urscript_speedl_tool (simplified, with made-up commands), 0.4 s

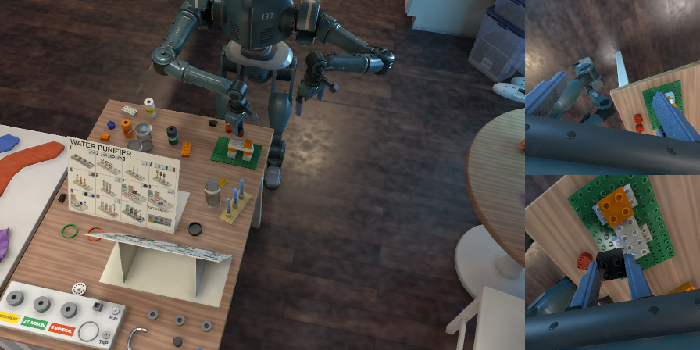R -43 1457 1274, 0 100 0, -50 0 -87, 31. L 228 1325 1291, 0 100 0, -72 0 -70, 110. Base. Camera 1567, 3 81 59, 100 -4 0

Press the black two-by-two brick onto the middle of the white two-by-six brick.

right: speedl(in_tool([0.041, 0.061, 0.041, 0.02, -0.01, -0.55]), a=5)
right: rq_move(255)
left: speedl(in_tool([0.000, 0.000, 0.000, 0.00, 0.00, 0.00]), a=5)
left: rq_move(0)
set_base([0.000, 0.000, 0.000])
